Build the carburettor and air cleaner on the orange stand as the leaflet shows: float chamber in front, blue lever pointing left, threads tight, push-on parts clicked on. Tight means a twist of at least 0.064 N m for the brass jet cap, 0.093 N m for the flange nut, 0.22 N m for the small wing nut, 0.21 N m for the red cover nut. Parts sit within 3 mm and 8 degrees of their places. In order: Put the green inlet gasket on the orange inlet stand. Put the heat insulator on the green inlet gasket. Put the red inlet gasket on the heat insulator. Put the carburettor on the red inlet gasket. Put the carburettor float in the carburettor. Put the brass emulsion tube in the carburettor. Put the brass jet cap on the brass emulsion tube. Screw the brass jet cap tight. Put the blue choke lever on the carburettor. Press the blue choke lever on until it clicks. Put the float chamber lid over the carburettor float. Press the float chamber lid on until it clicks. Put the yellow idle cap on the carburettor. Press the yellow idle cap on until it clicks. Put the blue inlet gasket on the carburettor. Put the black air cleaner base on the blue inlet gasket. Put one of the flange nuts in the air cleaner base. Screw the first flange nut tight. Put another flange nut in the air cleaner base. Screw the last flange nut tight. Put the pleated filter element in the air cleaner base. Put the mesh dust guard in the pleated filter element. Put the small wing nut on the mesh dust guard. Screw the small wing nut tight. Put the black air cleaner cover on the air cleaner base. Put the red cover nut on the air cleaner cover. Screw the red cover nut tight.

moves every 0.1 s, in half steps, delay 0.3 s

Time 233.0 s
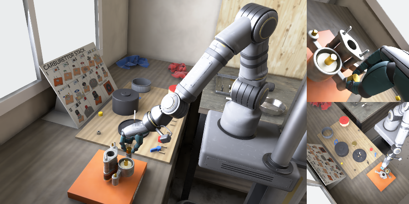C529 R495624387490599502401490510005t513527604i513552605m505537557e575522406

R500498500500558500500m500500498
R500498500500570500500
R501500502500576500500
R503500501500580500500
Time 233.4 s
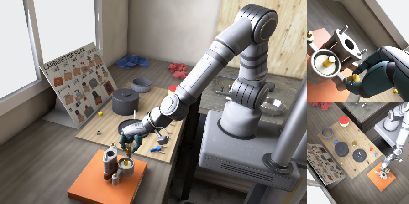C529 R495624387490599503403490523005t512527604i513551605m505537555e575522405

R503500501500582500500
R502498499500582500500
R500498500500580500500
R500500500499580498500
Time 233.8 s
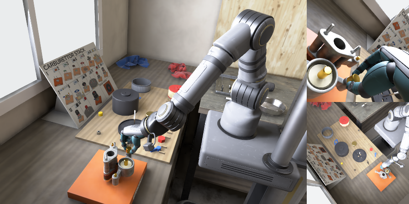C529 R495624387492599506420489559005t512527604i513551605m505537553e572525400

R499500503499580498500
R501500502500582500500
R501498502500582500500
R501498502500582500500
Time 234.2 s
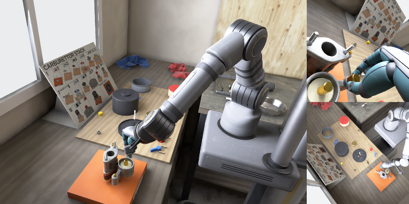C529 R495624387495599509452490587005t512527604i513552605m505537553e566531394

R498498501500580500500
R499498503500580500500
R500498500500580500500
R501498502500580500500t502507498m500501499
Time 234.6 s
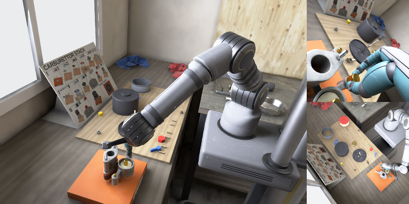C529 R495624387500599510494490599005t512527604i513552605m505537553e559539390

R501498502499576498500
R501498502499568498500
R501498502500556500500
R500498500500540500500
